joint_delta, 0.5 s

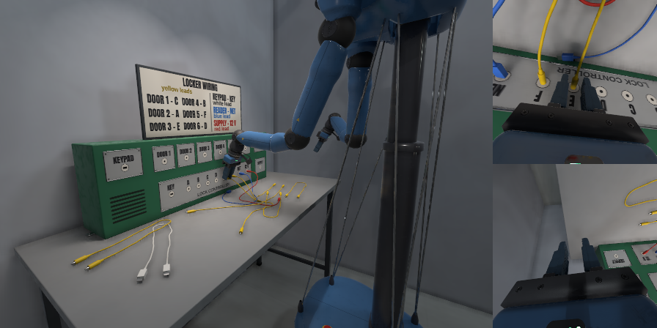R joints 56 -6 122 26 -102 -56, 351 -449 989, 46 7 -88, -15 99 0, 28. L joints -8 16 79 -3 -73 9, 621 149 896, 39 0 -92, -1 100 0, 26. Torso joints 780. Base. Camera -133 1027 1157, 57 -80 -17, -81 -58 -2

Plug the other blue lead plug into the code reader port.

R501500501500500499500 L501479575505446486496 B500500500
